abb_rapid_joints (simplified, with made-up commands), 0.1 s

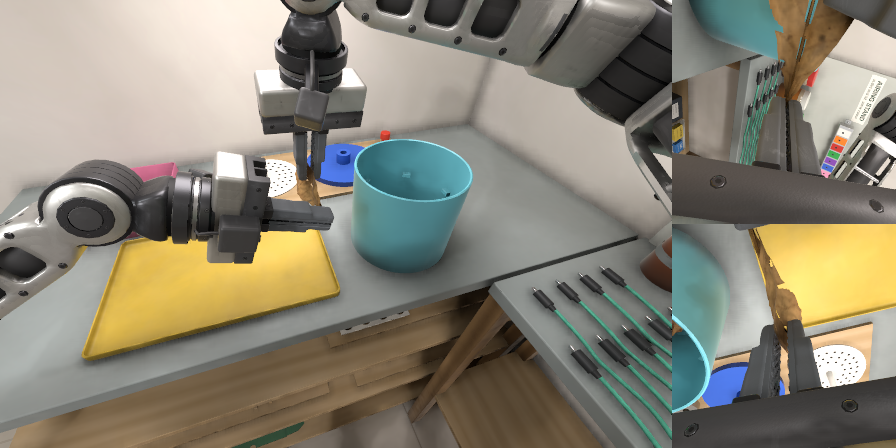R joints 103 23 -83 95 96 -94 67, 450 -37 1045, 15 7 -99, -12 99 5, 8. L joints 52 40 -53 126 86 -45 -104, 365 -41 1028, 11 -93 -34, 4 -34 94, 1. Torso joints 372. Base. Head -10 43. Camera 121 -15 1249, 72 -13 -69, -18 -98 0
T_ROB_R: MoveAbsJ [103.3,22.6,-83.0,95.3,96.0,-94.4,67.2], v10, fine, tool0;
T_ROB_R: g_MoveTo 8.3;
T_ROB_L: MoveAbsJ [52.3,40.1,-53.2,125.9,85.9,-44.9,-103.8], v10, fine, tool0;
T_ROB_L: g_MoveTo 0.9;
Set_torso [371.6];
Set_base [0.0,0.0,0.0];
Set_head [-10.4,43.4];

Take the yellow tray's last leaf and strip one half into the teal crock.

T_ROB_R: MoveAbsJ [103.6,21.5,-82.8,94.5,96.2,-94.6,67.8], v50, fine, tool0;
T_ROB_R: g_MoveTo 7.9;
T_ROB_L: MoveAbsJ [52.3,39.9,-53.3,125.8,86.0,-44.9,-104.0], v10, fine, tool0;
T_ROB_L: g_MoveTo 0.0;
Set_base [-0.2,0.0,0.0];
